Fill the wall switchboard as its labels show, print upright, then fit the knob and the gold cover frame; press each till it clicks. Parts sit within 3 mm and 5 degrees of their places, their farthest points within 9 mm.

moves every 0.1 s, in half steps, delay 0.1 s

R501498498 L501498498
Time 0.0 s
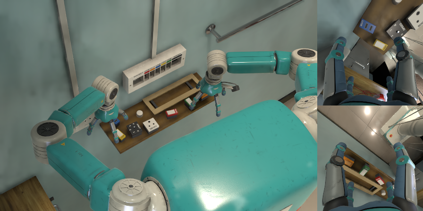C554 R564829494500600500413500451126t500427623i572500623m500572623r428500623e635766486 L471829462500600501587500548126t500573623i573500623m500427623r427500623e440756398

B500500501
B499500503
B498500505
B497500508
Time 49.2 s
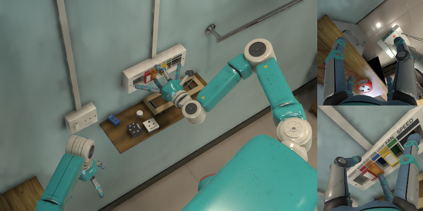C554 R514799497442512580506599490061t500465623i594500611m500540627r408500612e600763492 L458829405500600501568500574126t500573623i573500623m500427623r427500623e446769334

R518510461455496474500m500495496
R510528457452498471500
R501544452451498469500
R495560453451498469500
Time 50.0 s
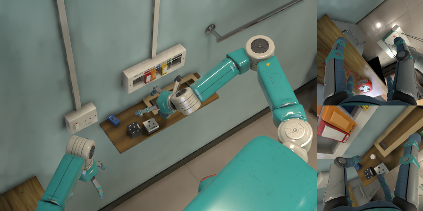C554 R513824479462582542544556430056t500465623i594500611m500535623r407500612e595761491 L458828405500600501568500574126t500573623i573500623m500427623r427500623e446770334

R486570483451500469500
R488558490451500467500
R491546495453500468500
R497532497462500474500
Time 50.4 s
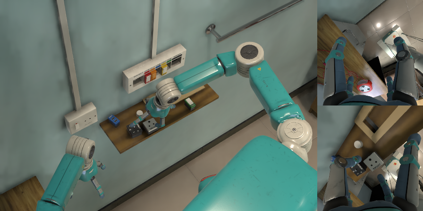C554 R510838477484598508553515416056t500465623i594500611m500535623r407500612e587768489 L458828405500600501568500574126t500573623i573500623m500427623r427500623e446770334

R501520498472500481500
R502510499486500490500
hold
hold
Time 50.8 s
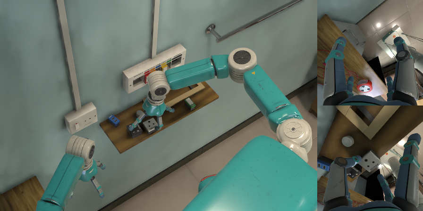C554 R511841476493600495553499415056t500465623i594500611m500535623r407500612e584771488 L458828405500600501568500574126t500573623i573500623m500427623r427500623e446770334

R499506502
R499514504500498500500
R500520500500498500500
R501520498
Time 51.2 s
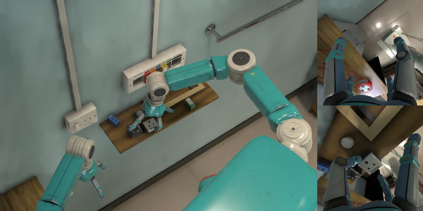C554 R510844477493600495554500416056t500465623i594500611m500535623r407500612e584773487 L458828405500600501568500574126t500573623i573500623m500427623r427500623e446770334

R502514499
R502508501
R500504500
R501500498
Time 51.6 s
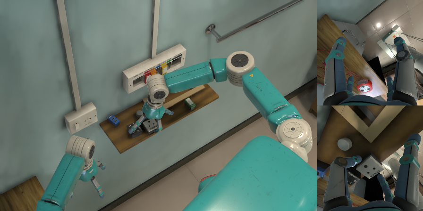C554 R510847477493600495554500416056t500465623i594500611m500535623r407500612e583775487 L458828405500600501568500574126t500573623i573500623m500427623r427500623e446770334

hold
hold
Rt500504500i502500498m500495500
Rt500512500m500488500
Rm500488500
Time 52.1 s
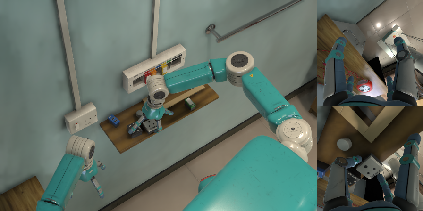C554 R510847477493600495554500416052t500467623i594500611m500533623r407500612e583775487 L458828405500600501568500574126t500573623i573500623m500427623r427500623e446770334

Rt500503499m500494498
Rt500510495i501500499m500482492r498500498
Rt500520490i499500501m500469483r501500500
Rt500527486i496500503m500465479r503500502
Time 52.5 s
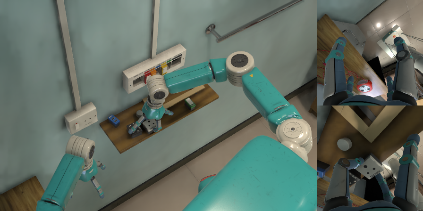C554 R510847477493600495554500416040t500473622i592500612m500526622r409500613e583775487 L458828405500600501568500574126t500573623i573500623m500427623r427500623e446770334

Ri495500504r504500503
Ri495500504r503500502
Ri495500504m500465479
Rr501500500
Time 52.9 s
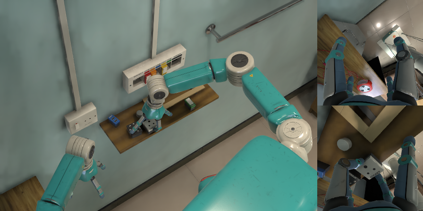C554 R510847477493600495554500416039t500474622i587500616m500525622r416500618e583775487 L458828405500600501568500574126t500573623i573500623m500427623r427500623e446770334

R502496499501500502500
R502488499510500509500
R504480499520500516500
R505468497534498527500
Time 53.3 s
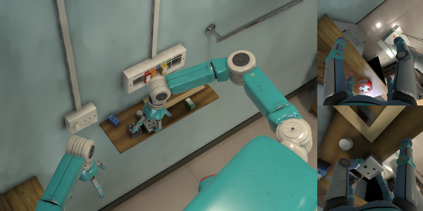C554 R510845477486599503554510416039t500474622i585500617m500525622r419500620e586773488 L458828405500600501568500574126t500573623i573500623m500427623r427500623e446770334

R506458493542496533500
R507444492546496536500
R504432493548498537500
R504424495548498537500
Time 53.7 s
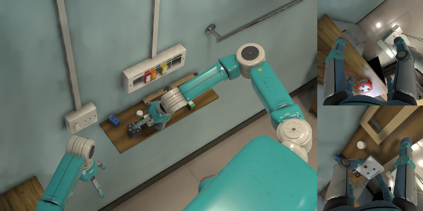C554 R511834476461586534548550428039t500474622i585500618m500525622r419500620e592767491 L458828405500600501568500574126t500573623i573500623m500427623r427500623e446770334

R501420496548498535500
R498418501548500535500
R494420505550500535500
R490430514551500534500
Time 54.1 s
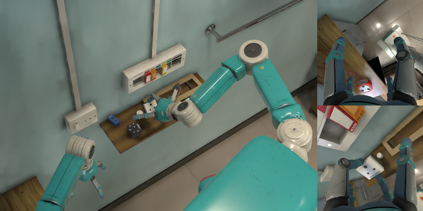C554 R510816477442555560530583453039t500474622i585500618m500525622r419500620e592764490 L458828405500600501568500574126t500573623i573500623m500427623r427500623e446770334

R483440522551502534500e477504493 Le500498500
R480458525551502534500e472514490 Le500500500
R480476525549502531500
R483490522541502524500
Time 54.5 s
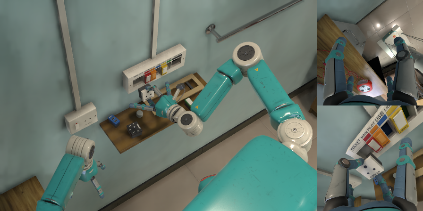C554 R506806483435514575507599488039t500474622i585500618m500525622r419500620e587767489 L458828405500600501568500574126t500573623i573500623m500427623r427500623e446770334

R489496516530502519500
R496496507516502511500
hold
R501496498
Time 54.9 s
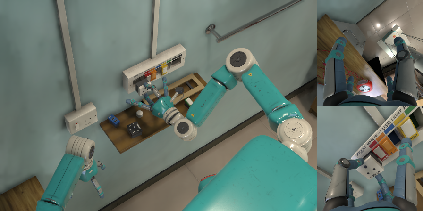C554 R504806485435498576499600502039t500474622i585500618m500525622r419500620e585771488 L458828405500600501568500574126t500573623i573500623m500427623r427500623e446770334

hold
hold
R499496502
R497496503
R496496507
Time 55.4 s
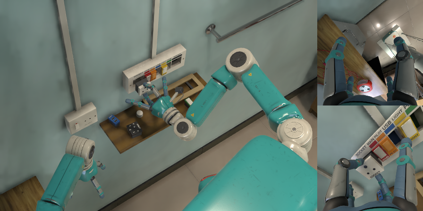C554 R503806486435498576499600502039t500474622i585500618m500525622r419500620e584771488 L458828405500600501568500574126t500573623i573500623m500427623r427500623e446770334

R494498507498500499500
R495496509
R495496509
R496496507500502500500
